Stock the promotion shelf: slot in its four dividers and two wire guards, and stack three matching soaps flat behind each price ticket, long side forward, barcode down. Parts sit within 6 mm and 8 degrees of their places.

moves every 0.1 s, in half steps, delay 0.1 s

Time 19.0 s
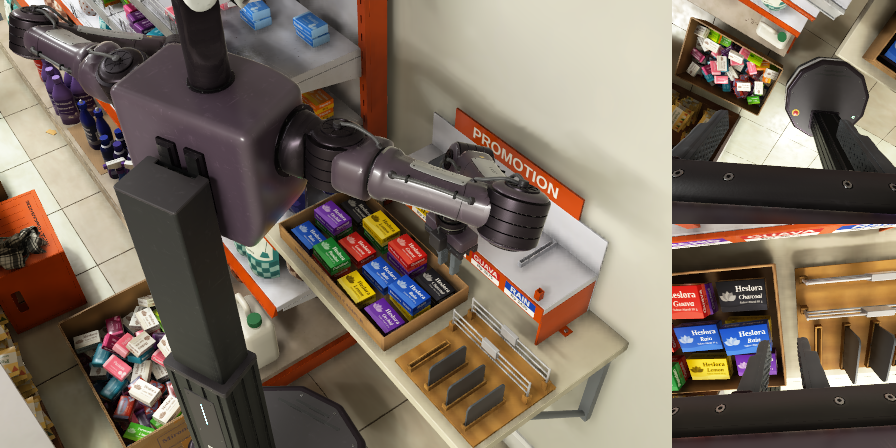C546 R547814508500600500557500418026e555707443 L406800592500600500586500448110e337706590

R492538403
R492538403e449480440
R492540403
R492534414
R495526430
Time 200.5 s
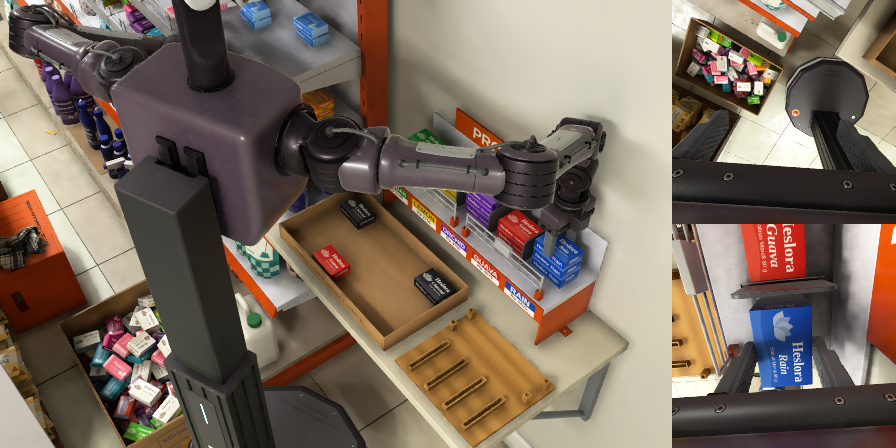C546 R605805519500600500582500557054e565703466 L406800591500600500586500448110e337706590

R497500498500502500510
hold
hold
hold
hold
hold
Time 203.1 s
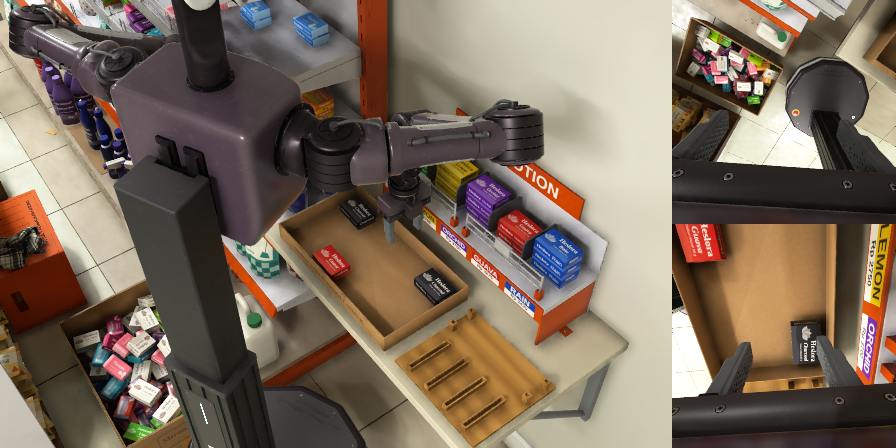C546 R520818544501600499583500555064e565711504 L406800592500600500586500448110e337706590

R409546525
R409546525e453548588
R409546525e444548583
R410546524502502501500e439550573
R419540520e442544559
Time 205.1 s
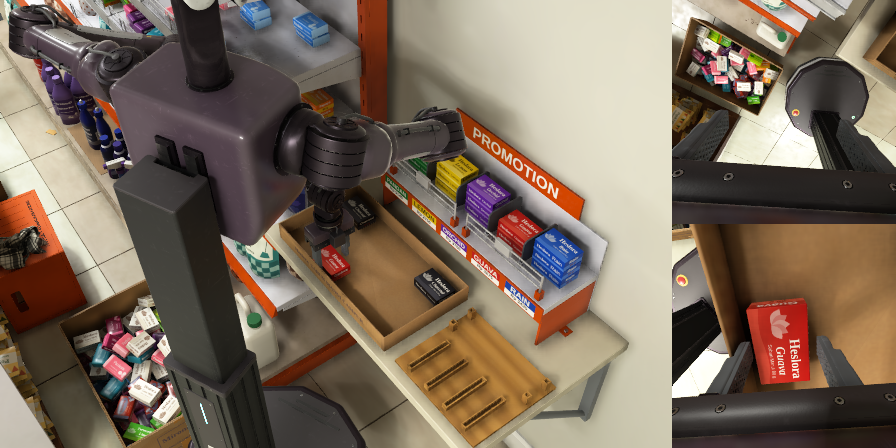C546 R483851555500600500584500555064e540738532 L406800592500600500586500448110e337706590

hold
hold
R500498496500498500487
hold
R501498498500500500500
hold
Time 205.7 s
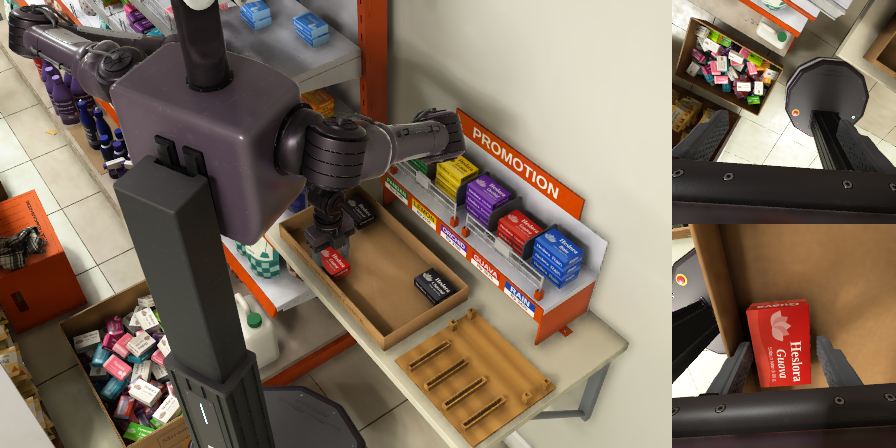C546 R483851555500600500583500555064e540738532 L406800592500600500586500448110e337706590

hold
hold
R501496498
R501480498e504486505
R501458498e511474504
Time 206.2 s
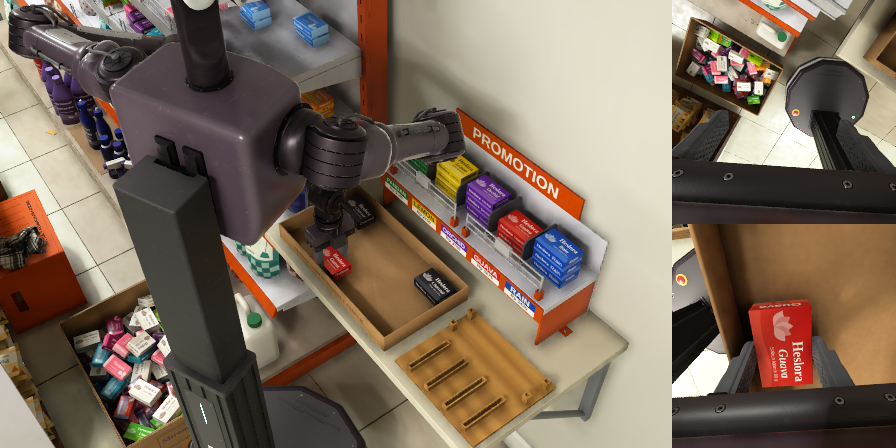C546 R483849555500600500583500555054e541737533 L406800592500600500586500448110e337706590

R504434498e520464502
R512420495e528456496
R540424491e543448479
R567434488e558444457
R583440486e557444446
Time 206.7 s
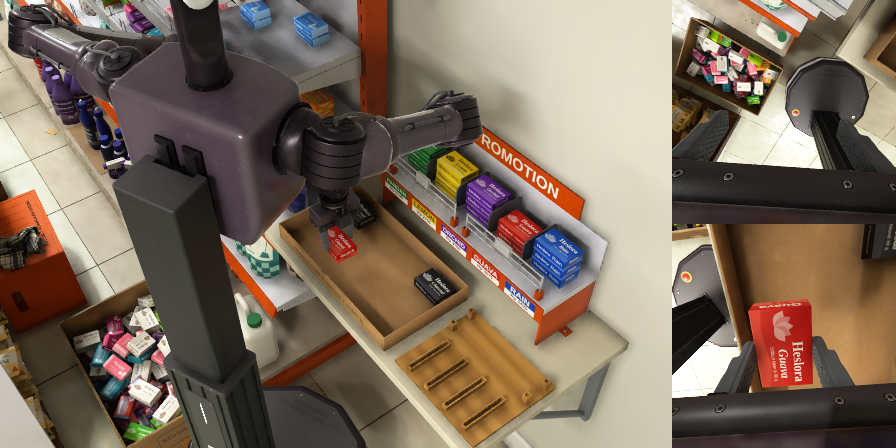C546 R491830554500600500584500555054e551724527 L406800592500600500586500448110e337706590

R586444488e553446438
R586446488500498500500e547448432
R584444487e540450428
R584444487e532454426
R583444488e526460425
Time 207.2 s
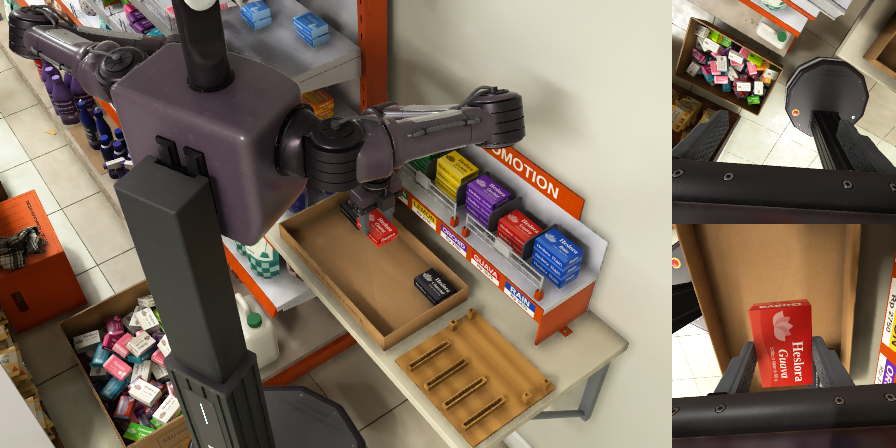C546 R515814551500600500583500556054e564710507 L406800592500600500586500448110e337706589

R584446487e520462426
R584446487500498500500
R586444488
R586446488
R588452489
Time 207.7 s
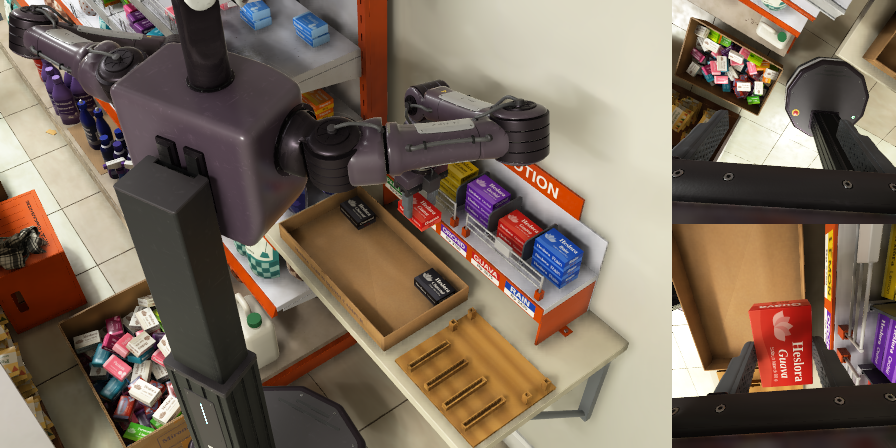C546 R539799548500600500582500557054e567701486 L406800592500600500586500448110e337706589

R590462488
R596478487
R599490486e497494477
R599498486
R599504486
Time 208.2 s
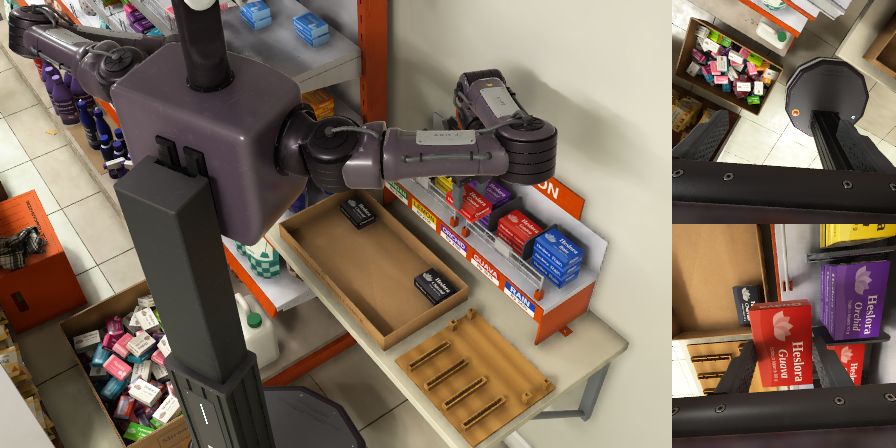C546 R566794545499600500582500557054e567700475 L406800592500600500586500448110e337706590

R599504486
R594502486
R576502489
R553500492
R526498495
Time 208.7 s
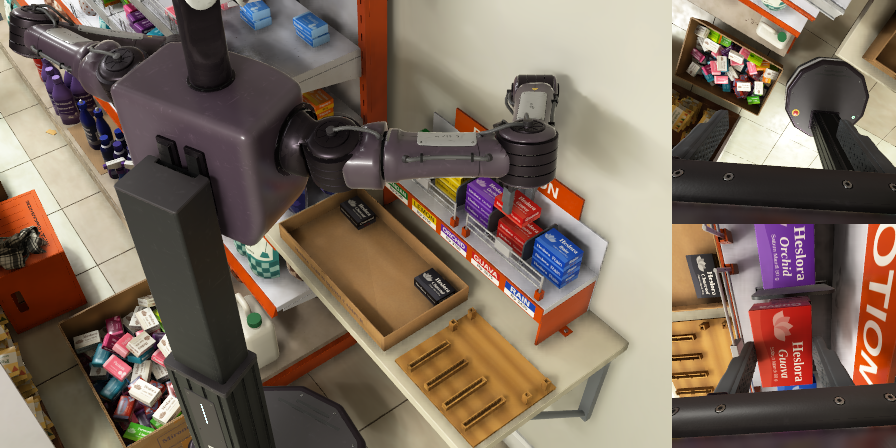C546 R589795542499600500582500557054e567701476 L406800592500600500586500448110e337706590

R505498499
hold
hold
hold
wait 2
R496498500
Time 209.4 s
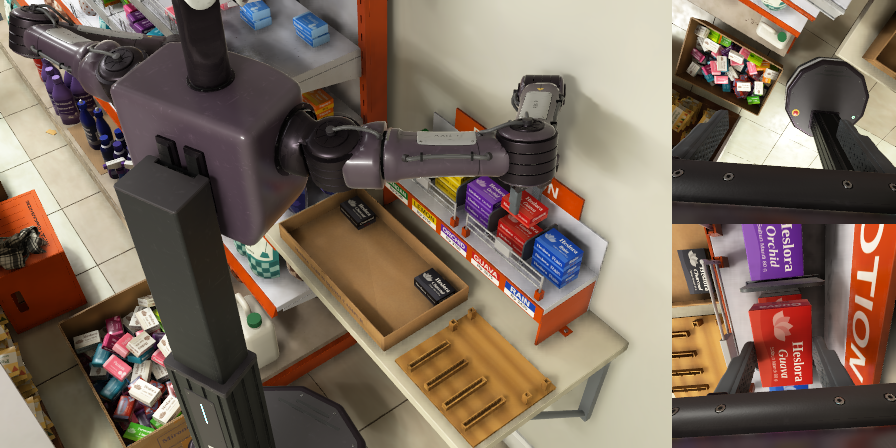C546 R590795542500600500583500556054e567701476 L406800592500600500586500448110e337706590

hold
hold
hold
R499516495500498500500
R500534493e501502514
R500536496
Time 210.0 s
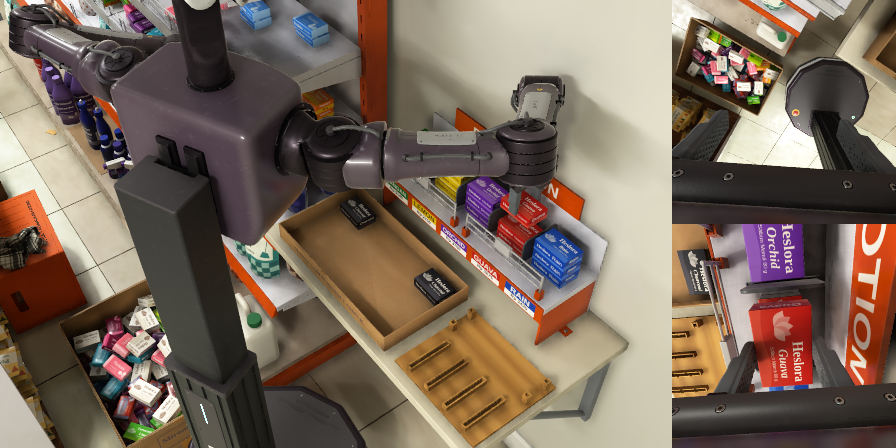C546 R590798541500600500582500557054e567701477 L406800592500600500586500448110e337706590

R498528499
R497524498
R497516498
R498506499
hold
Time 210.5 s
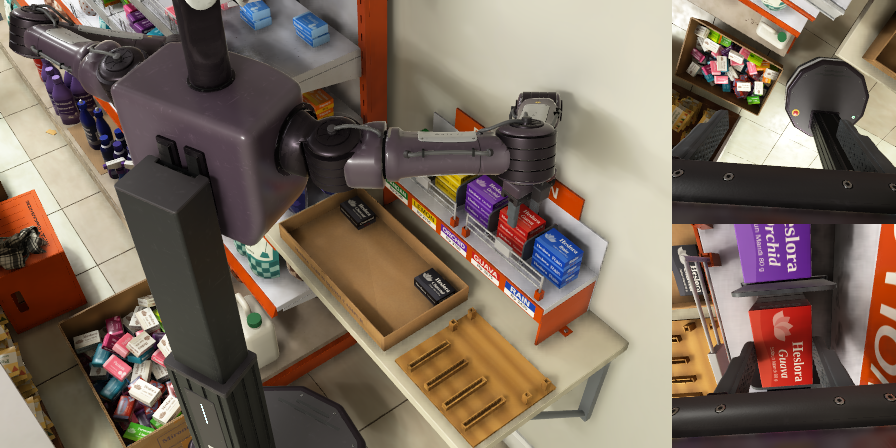C546 R590805541500600500582500557055e567703479 L406800592500600500586500448110e337706590

hold
hold
R499500497500500500513
hold
hold
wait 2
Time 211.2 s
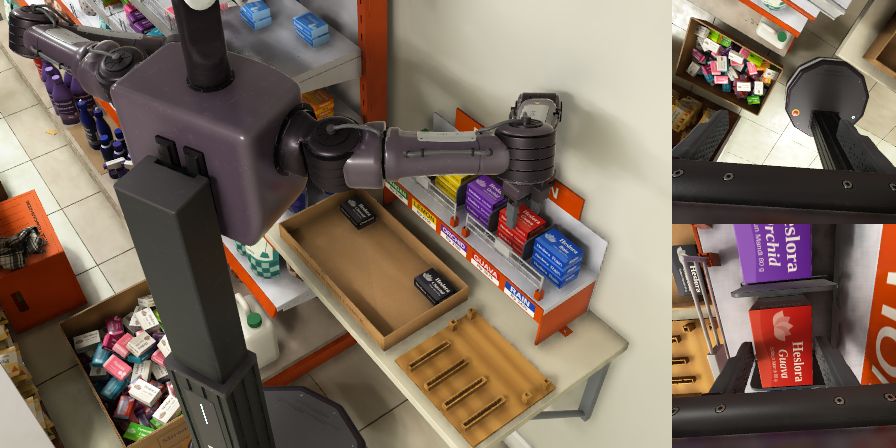C546 R590805541500600500582500557067e567703479 L406800592500600500586500448110e337706590

hold
R497484498
R496460500
R486446485
R469448458
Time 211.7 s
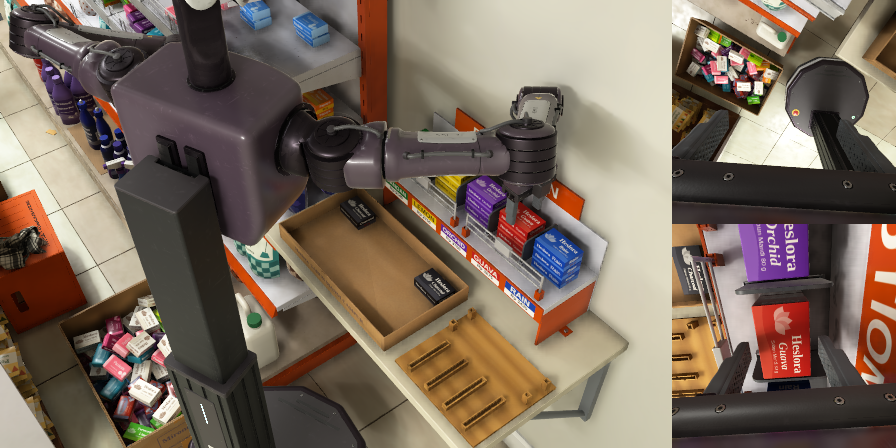C546 R589798540500600500582500557067e567701475 L406800592500600500586500448110e337706590

R452462435
R443474423
R439482418
R436486419
R445488431
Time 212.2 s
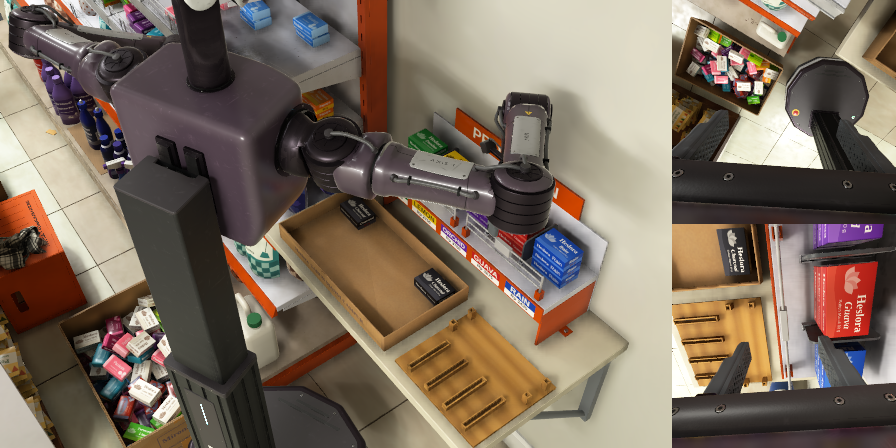C546 R574791520500600500582500557067e559706450 L406800591500600500586500448110e337706590

R460492449
R469494461e479504465
R472494465e479492469 Le502498504
R471492462e479490469
R469492458e475494467
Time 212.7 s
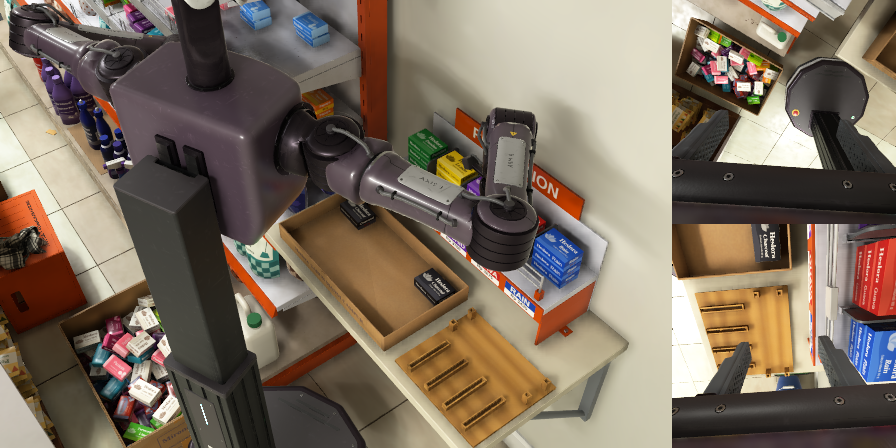C546 R565789508500600500582500557067e551707438 L406800592500600500586500448110e338706590

R469492461e474494469
R481496477e487496483
R494498494e499496497
hold
hold
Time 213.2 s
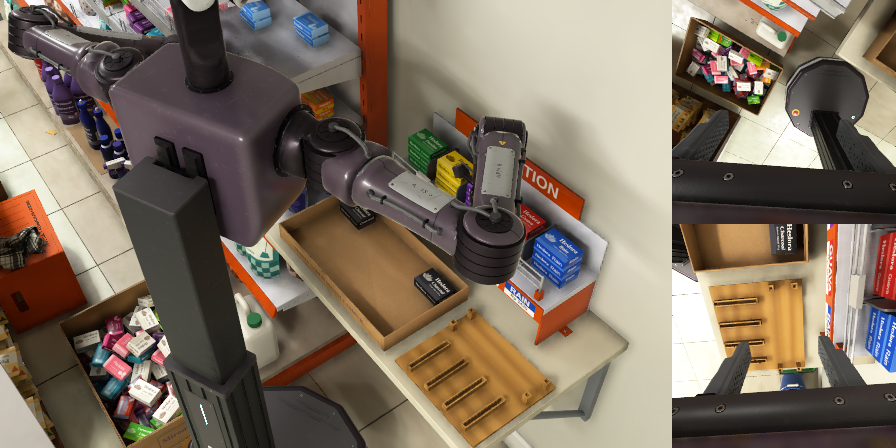C546 R561788503500600500582500557067e547706433 L406800591500600500586500448110e337706590

hold
hold
R496498495
R498498496
R499498497
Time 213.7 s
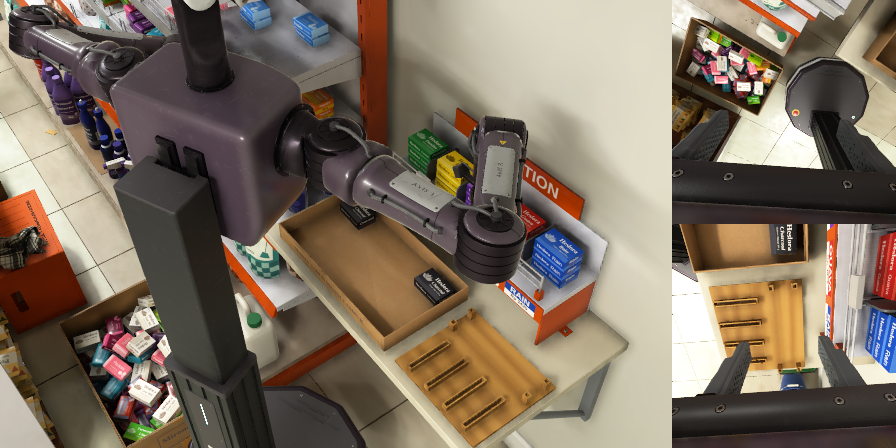C546 R561788503500600500582500557067e547706433 L406800591500600500586500448110e337706590

hold
hold
hold
hold
hold
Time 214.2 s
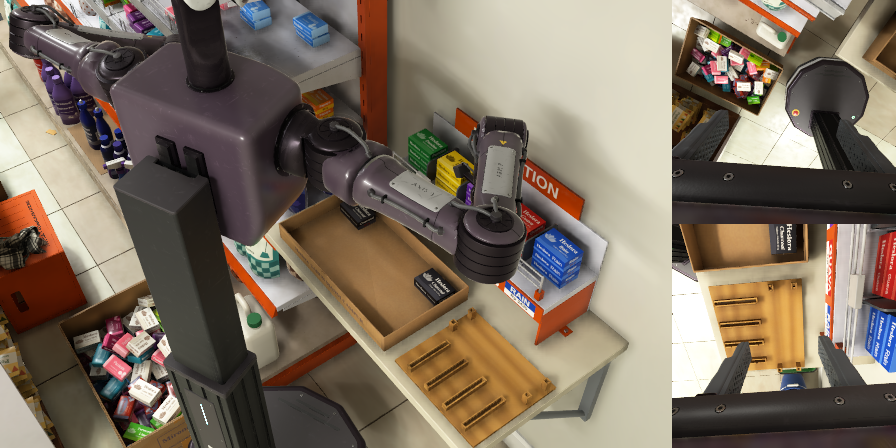C546 R561788503500600500582500557067e547706433 L406800592500600500586500448110e337706590

hold
hold
R498500499
hold
hold
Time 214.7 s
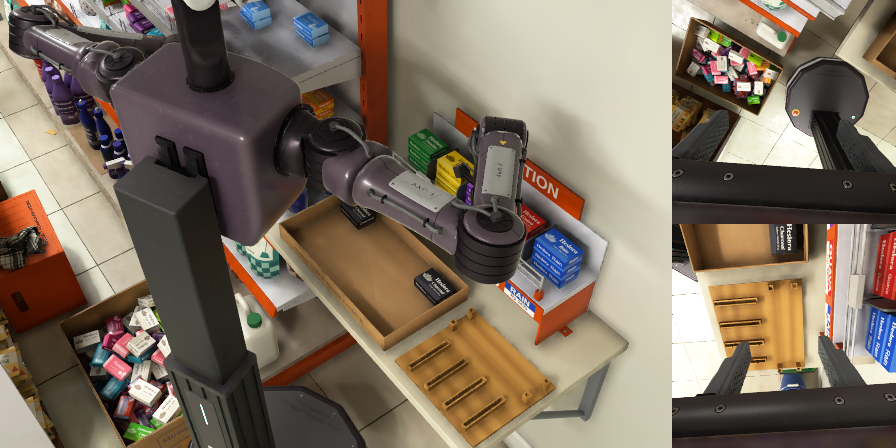C546 R561788503500600500582500557067e547706433 L406800592500600500586500448110e337706590

done
